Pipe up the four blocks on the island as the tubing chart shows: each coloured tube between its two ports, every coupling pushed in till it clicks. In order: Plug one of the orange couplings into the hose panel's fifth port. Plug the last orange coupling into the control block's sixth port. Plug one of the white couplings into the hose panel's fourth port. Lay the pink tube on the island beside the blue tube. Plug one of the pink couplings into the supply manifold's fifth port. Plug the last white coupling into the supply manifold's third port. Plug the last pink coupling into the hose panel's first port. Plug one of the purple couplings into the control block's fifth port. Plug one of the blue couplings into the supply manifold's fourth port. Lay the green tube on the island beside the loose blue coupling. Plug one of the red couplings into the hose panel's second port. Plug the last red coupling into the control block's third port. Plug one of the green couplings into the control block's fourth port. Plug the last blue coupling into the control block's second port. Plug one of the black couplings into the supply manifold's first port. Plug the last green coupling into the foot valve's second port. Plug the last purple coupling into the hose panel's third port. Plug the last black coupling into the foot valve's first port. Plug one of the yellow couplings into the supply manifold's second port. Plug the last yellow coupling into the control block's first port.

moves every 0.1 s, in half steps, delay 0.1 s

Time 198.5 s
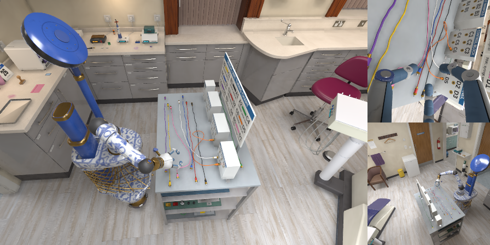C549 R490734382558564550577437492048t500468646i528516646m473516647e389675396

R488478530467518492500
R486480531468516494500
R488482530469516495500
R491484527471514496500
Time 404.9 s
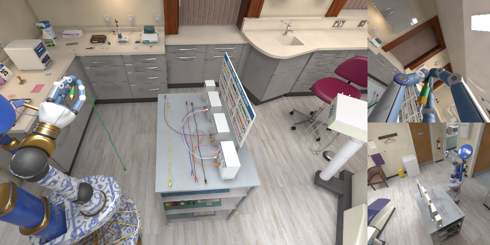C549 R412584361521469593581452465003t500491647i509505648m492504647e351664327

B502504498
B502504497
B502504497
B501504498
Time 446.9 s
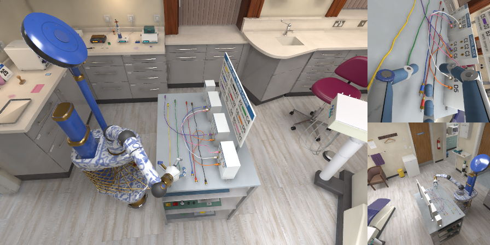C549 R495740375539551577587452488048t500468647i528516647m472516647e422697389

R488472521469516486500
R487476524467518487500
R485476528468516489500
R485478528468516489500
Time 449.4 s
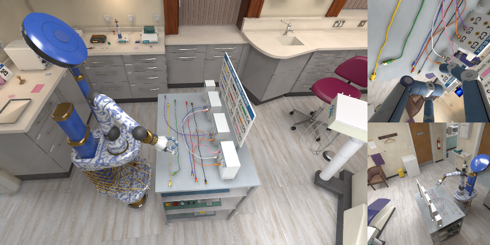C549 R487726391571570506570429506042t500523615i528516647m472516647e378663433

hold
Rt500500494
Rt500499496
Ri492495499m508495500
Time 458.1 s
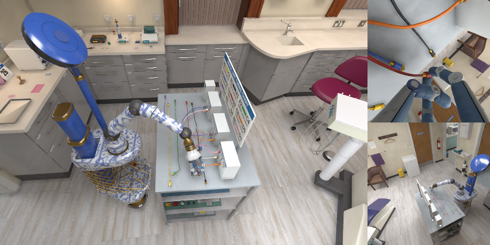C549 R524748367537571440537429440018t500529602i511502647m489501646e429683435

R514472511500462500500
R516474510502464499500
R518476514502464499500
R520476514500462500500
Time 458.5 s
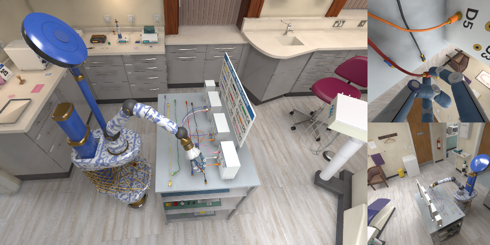C549 R527743370550571450550429450018t500529602i511502647m489501646e424679430

R520478514500462500500
R522480514502462499500
R522482514502462499500
R522480514502462499500
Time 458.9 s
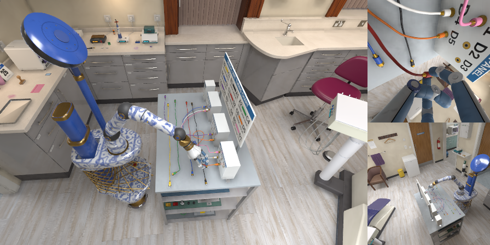C549 R532738374562571466562429466018t500529602i511502647m489501646e419677422

R521478512502462499500
R521478510502462499500
R521478512502462499500
R521476512500462500500
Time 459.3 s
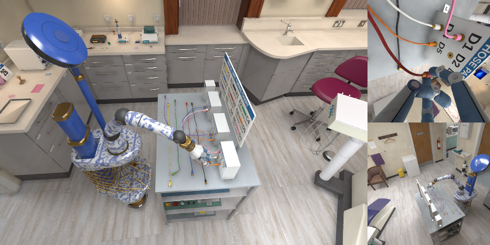C549 R538733377570571486569429487018t500528602i511502647m489501646e417680410

R525478510501464502500
R526484507503466501500
R532496506502476499500
R533504504501486497500
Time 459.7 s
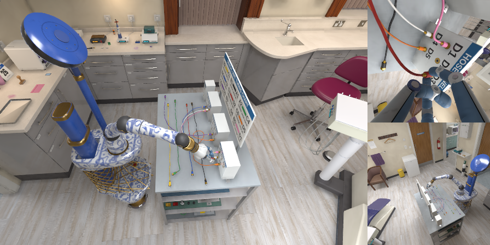C549 R543729380570571502571430502018t500529602i511502647m489501646e420685403

R524504504
R509502500
R500500500500500500500
hold
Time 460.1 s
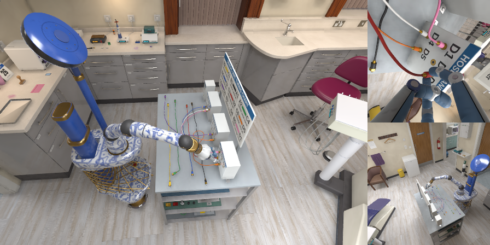C549 R547730380571571505570429505018t500529602i511502647m489501646e425690401

hold
Ri489498495m511499494
Rt500500499i482495489m517497490
hold
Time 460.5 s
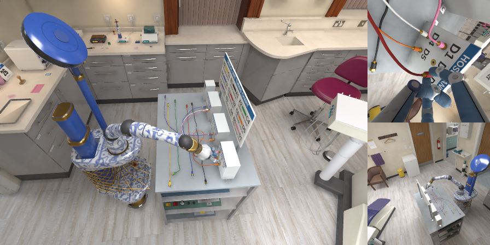C549 R547730380571571505571429505018t500529602i511502647m489501646e425690401

hold
Rt500500501i483498491m517499491
hold
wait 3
R504518507500494500500
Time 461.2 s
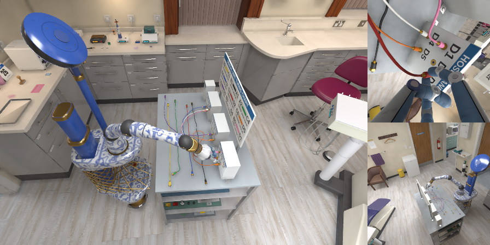C549 R547730380571571505571429505018t500529602i511501646m489500645e425690401

R506536513499490498500t500500499
R511538513
R512526510502496499500
R514514506
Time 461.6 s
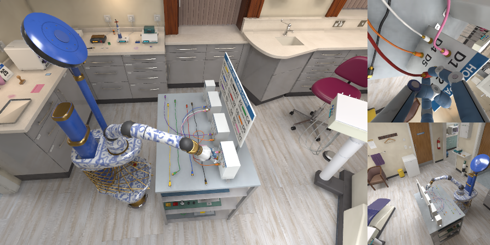C549 R548735382571570508570429508018t500529602i511501646m489500645e425691400

R517504503t500500501
R523500502
R530500501
R522500500
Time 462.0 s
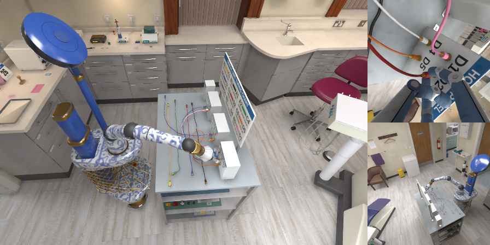C549 R552737383571570509570429508018t500529602i511501646m489500645e429695400

hold
R508500503499500498500
hold
hold
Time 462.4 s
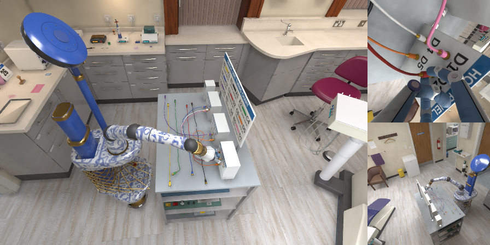C549 R554737383571570509570429508018t500528602i511497644m489496644e432697400

R505500502500502500500
R505498502500504500500
R508498503
R511498504
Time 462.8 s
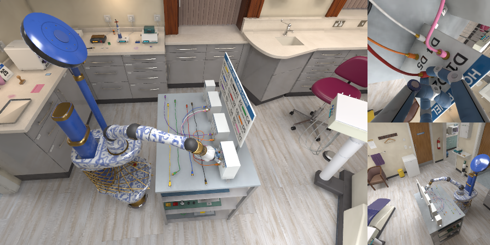C549 R554737383570571508570429508018t500529602i511497644m489496644e432697401

R513500505
R515500504
hold
hold
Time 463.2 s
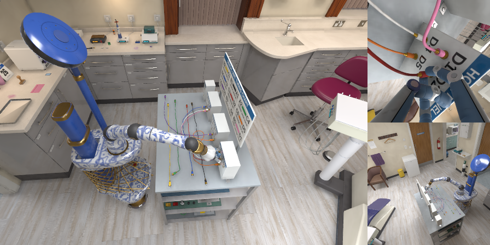C549 R555737383570571508570429507020t500529602i511494643m489494643e433698401

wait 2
Rt500500499i478504489m522504489
Ri477504488m523505488
hold
Rt500500501
Ri478504489
Rm523505489
hold
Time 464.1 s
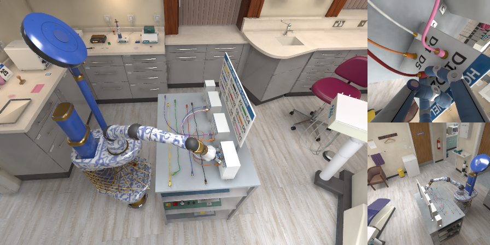C549 R555737383570571508570429507020t500529602i511494642m489494642e433698401

hold
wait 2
R511500504
R515498504
R518498505499502498500
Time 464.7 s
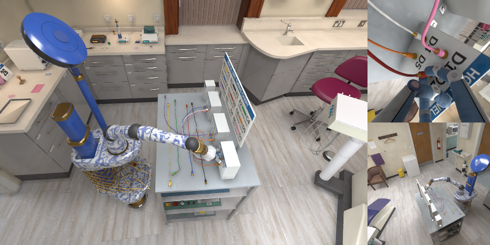C549 R555736383570571508570429507021t500529603i511493641m489493642e434699401

R518500505
hold
hold
hold
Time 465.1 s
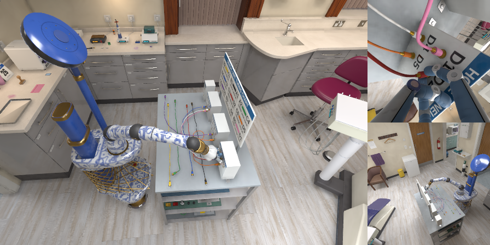C549 R557736384570571507570429507021t500529603i511492641m489492641e435699402

R508500503
hold
R501500502
R491502500
R482502500
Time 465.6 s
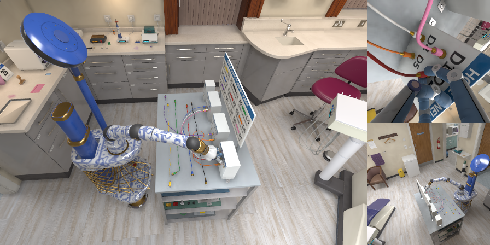C549 R556737384571570507570429507021t500529603i511493641m489492641e434699402

R480500501
R485498501
hold
hold
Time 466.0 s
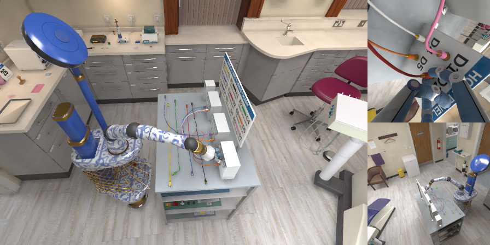C549 R554738384571570507570429507018t500529603i510501644m488501645e431695401

Ri490499494m511500494
Ri510505499m490505499
Rt500500499i510505499
Ri510504498m490504498
Ri505504502m496504502
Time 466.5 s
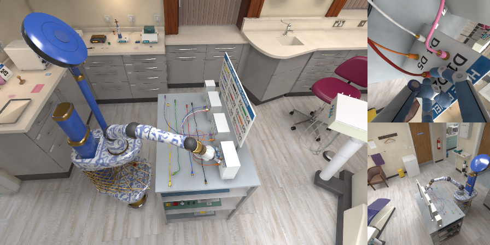C549 R553737384571570507570429507028t500529602i517505643m482505644e430695401

Ri499503503m502503503
Ri496502503m505502503
Rt500500501i496500502
Ri497500501
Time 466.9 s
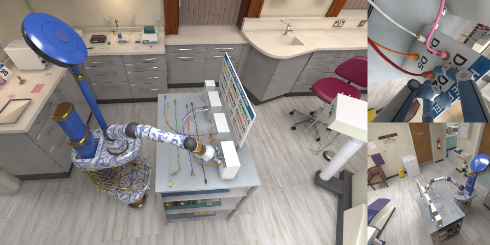C549 R553737384571570507570429507030t500529602i518509646m481508646e430695401

hold
Rm501500500
hold
R496496500
R484480503
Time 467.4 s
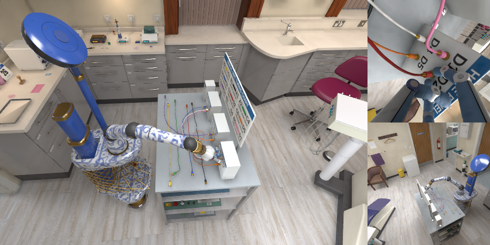C549 R553737384571570507570429507027t500529603i515509647m484508646e430694401

R470462511500498500500
R453460536500488500500
R446470567500478500500
R447480586501470502500
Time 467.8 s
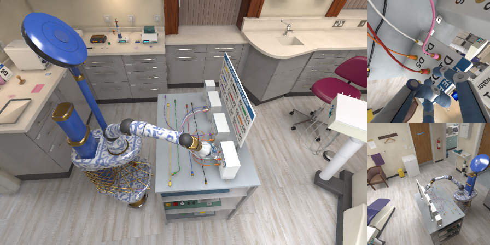C549 R546730389571570510569428511027t500529603i515509646m485508646e424688402

R454488596501466502500e457472499
R463494601503466501500
R466494604503464501500
R473496607501464502500
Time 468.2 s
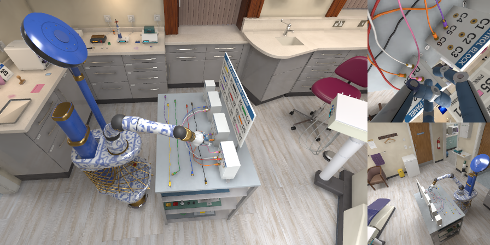C549 R536728410566570526565428526027t500529603i515509646m485508646e414681403

R476498605501464502500
R478500609501464502500
R477500607501466502500
R479498606502466499500
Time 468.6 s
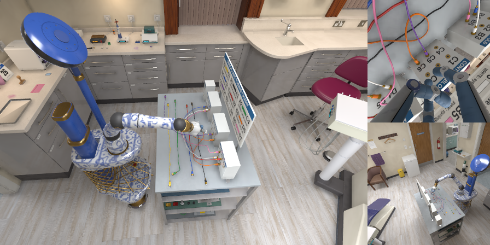C549 R530728433557571542557429542027t500529603i515509646m485508646e413679405

R479500606502466499500
R479502606501466502500
R479500606501466502500
R480498608500464500500
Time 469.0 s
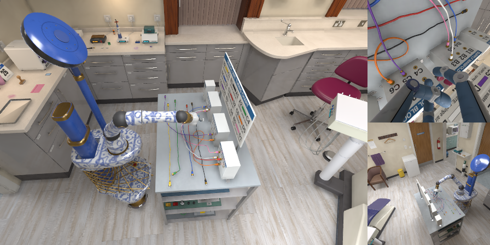C549 R525728456545571555545429555027t500529603i515509646m485508646e415680408

R481498605500466500500
R481500605500466500500
R480502608500466500500
R480506608503466501500
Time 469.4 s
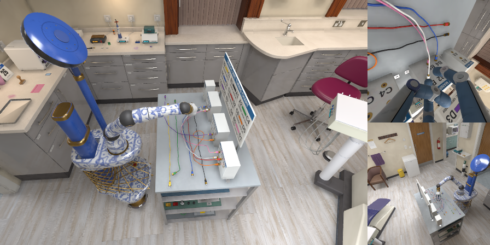C549 R519728482527571565527430566027t500529603i515509646m485508646e425684414

R481512605502468499500
R481524601500468500500
R481536601500468500500
R482554591500468500500
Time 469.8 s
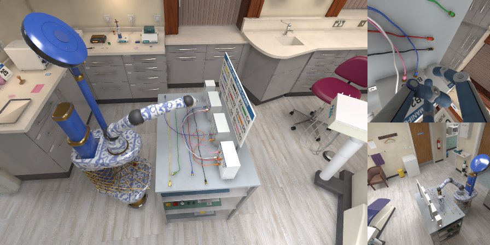C549 R514732502513571569513430570027t500529603i515509646m485508646e432688420

R482568580502468499500
R484578572502474499500
R485578561500482500500
R488568539
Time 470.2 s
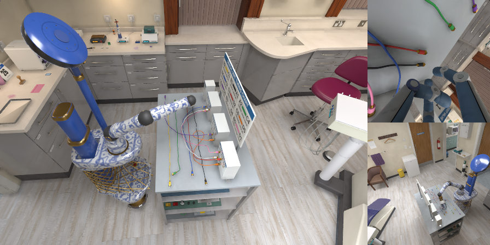C549 R510747519498571571498429571027t500529603i515509646m485508646e443698428

R493554521500498500500
R496532506
hold
hold
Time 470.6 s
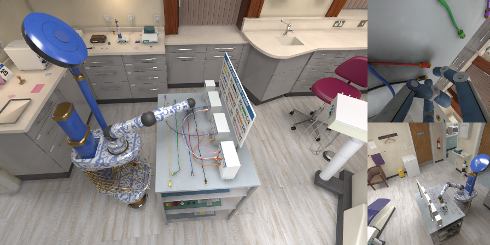C549 R509757523496571571496429571027t500529603i515509646m485508646e446703430

R500498500
R500502500
R492516497500502500500
R485530492
R488534493500502500500
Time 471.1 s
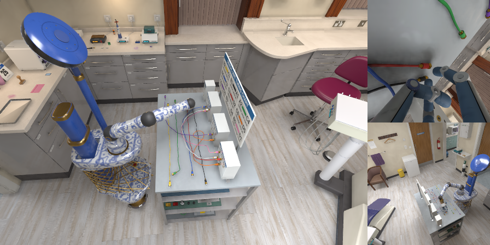C549 R508758523496571571497429571027t500529603i515509646m485508646e446703429

R495530498
R498518501
hold
Ri500497500m500499501
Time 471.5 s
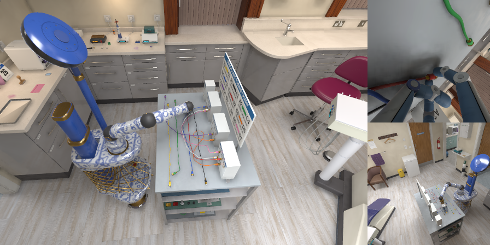C549 R507763522497571571497429571027t500529603i515510647m485510646e446703427

Ri500496500m501497501
Ri492492500m509493500
Ri484487491m516488492
Rm515488491
Ri488489491m511490492
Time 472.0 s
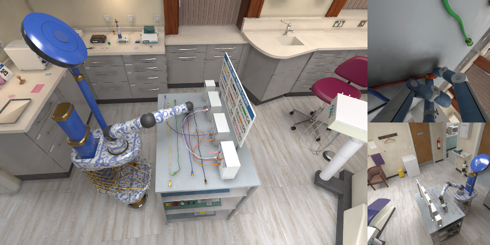C549 R507763522497570571497429570022t500529603i512508648m488508648e446703427

Ri490491493
hold
Ri491492494m510492494
Rm509492494
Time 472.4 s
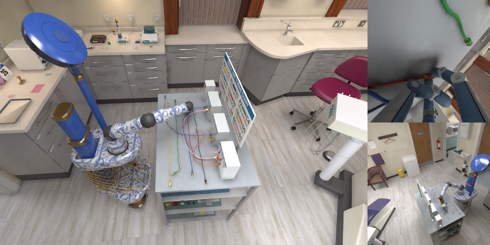C549 R506763522497570571497429570020t500529603i512506646m489506646e446703427

Rt500500499
Ri492491494
Rm508491494
Rt500500501i493491495
Rm507491495
hold
R501508497i494492496
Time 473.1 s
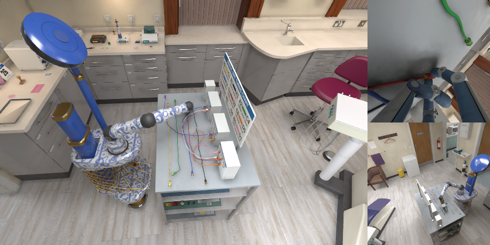C549 R506763522497570571497429570020t500529603i512506646m489506646e446703427

R501504497m506492496
hold
Rt500500499i494493496
Rt500499498
hold
Ri492498498m509497497
Ri484495493m517494492
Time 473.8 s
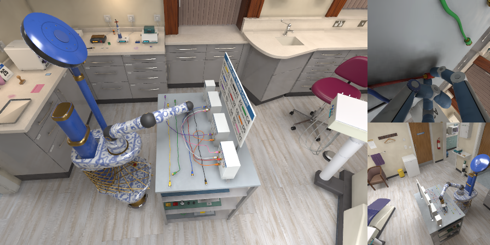C549 R507762522497570571497429570019t500528601i512504646m489504646e446703427

Rt500501501i484494493
Rm516493492
hold
Rt500500501
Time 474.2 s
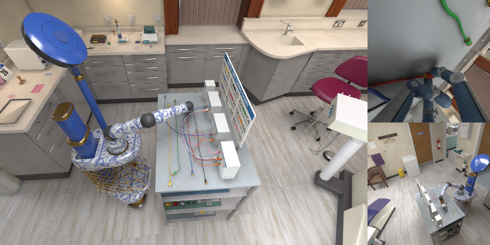C549 R507762522497570571497429570019t500529602i512505647m490504646e446703427

hold
hold
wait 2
R496482497t500500499
R489460492
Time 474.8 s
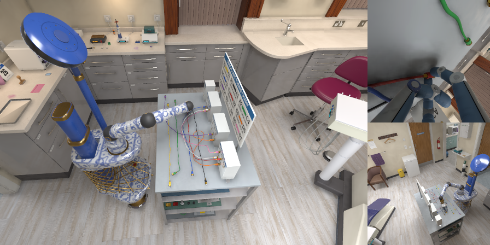C549 R506762522497571571497429570019t500529603i512504647m490504646e446703427

R466456481i484497493m516497493e470466470
R441472467t500500501i484499493m515499493
R429484455500500500500t500500501
R425490448500504500500
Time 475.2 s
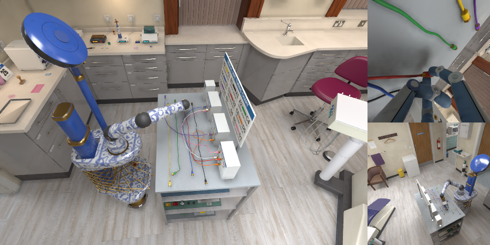C549 R498755517498571571497429571018t500529602i512502647m490501646e440696422

R431492438501514502500
R440494429501524502500
R454496420501530502500
R466496417500530500500
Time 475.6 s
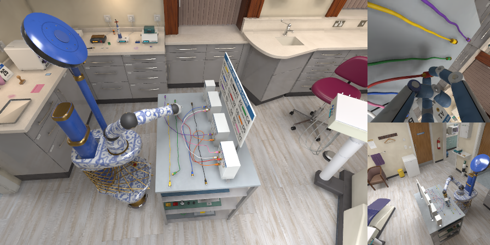C549 R485754503507571571507429570018t500529603i512502647m490501646e424685410

R475496412500530500500
R479498412501532502500
R483496410499532503500
R485496411499532503500
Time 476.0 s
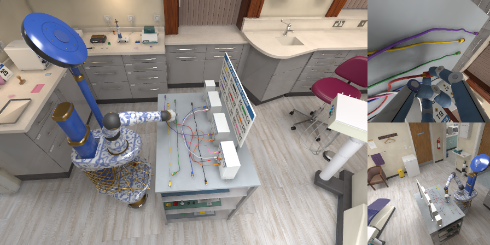C549 R480753482526571566525429566018t500529603i512502647m490501646e400675401

R488494412500532500500
R495490413500532500500
R503486416500530500500
R509484420500530500500
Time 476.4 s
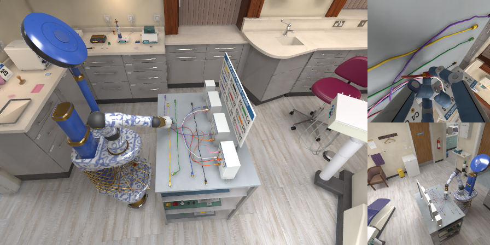C549 R479752465539571559539429559018t500529603i512502647m490501646e388673400

R517480420500532500500
R521476425500530500500
R530474430500530500500
R536474433498530501500
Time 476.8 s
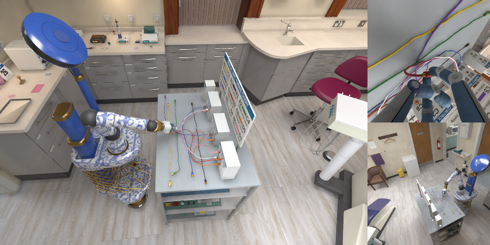C549 R483747448551570549551429549018t500529603i512502647m490501646e378671402

R541472438498530501500
R550472442500532500500
R559472453500532500500
R568472462500532500500
